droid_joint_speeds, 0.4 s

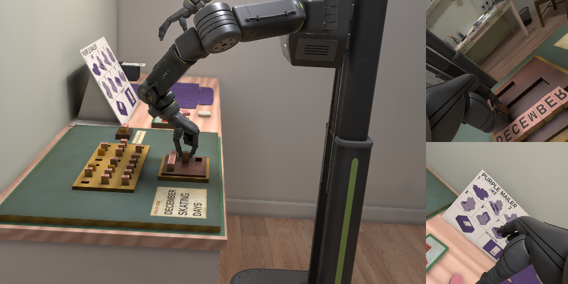R joints -15 133 -7 122 79 -21 59, 476 -353 1100, 0 0 -100, 100 0 0, 81, tips 13 -10 103, 18 89 104, 3 90 105, -11 90 102, -24 88 86. L joints 86 35 -127 86 118 -77 -142, 398 221 855, 0 0 -100, 100 0 0, 6, tips 13 -26 104, 13 -51 105, 5 -38 53, -8 -36 48, -18 -35 43. Torso joints 797. Base. Camera 359 1654 1343, -2 -95 -30, -100 0 6

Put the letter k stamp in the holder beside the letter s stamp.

[0.00, 0.00, 0.00, 0.00, 0.00, 0.00, 0.00, 0.00, 0.000, 0.000, 0.000, 0.000, 0.000, 0.000, 0.000, 0.000, 0.000, 0.000, 0.000, 0.000, 0.000, 0.000, 0.000, -0.01, 0.00, 0.00, 0.00, 0.00, 0.00, 0.00, 1.00, 0.002, -0.001, -0.001, 0.000, 0.000, 0.000, 0.000, 0.000, 0.000, 0.000, -0.003, -0.003, 0.000, 0.000, 0.000, 0.000, 0.000, 0.000, 0.000]
